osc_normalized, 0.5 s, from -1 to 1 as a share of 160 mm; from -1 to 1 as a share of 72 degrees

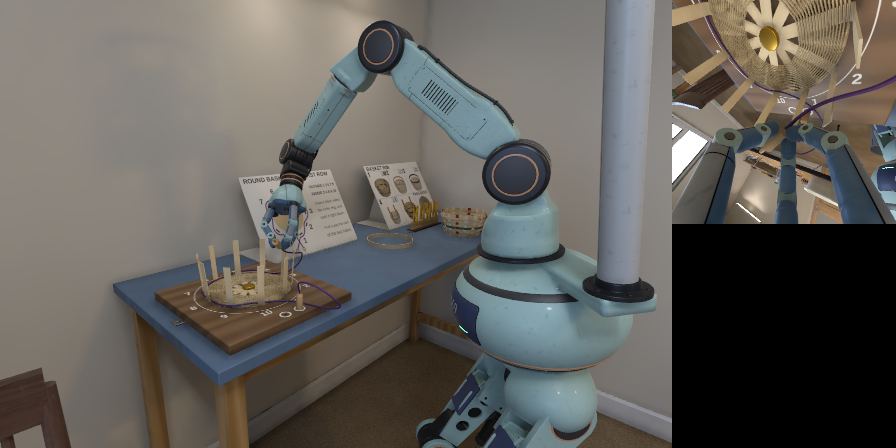R 471 -117 947, 12 61 -79, -99 5 -11, 7, tips 0 -15 147, 7 7 144, -4 9 143. Base. Camera 349 749 1198, -1 -97 -23, -100 1 0

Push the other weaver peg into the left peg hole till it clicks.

[-0.261, 0.261, -0.002, -0.004, -0.003, 0.145, 0.70, 0.000, 0.000, 0.000, 0.000, 0.000, 0.000, 0.000, 0.000, 0.000, 0.000, 0.000, 0.000]
